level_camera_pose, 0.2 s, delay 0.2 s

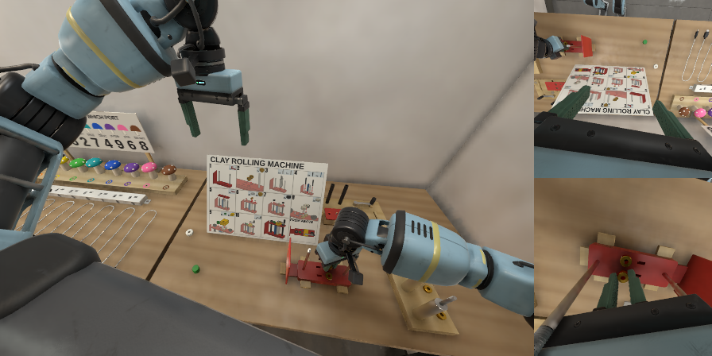R 195 567 241, 0 100 0, -95 0 -30, 18. L -104 181 354, 0 100 0, -95 0 31, 110. Base. Camera 615, 0 65 76, 100 0 0
R549642310500600500405500470018 L474545338500600500405500531110 B500500500

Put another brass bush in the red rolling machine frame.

R549642311500600500405500470009
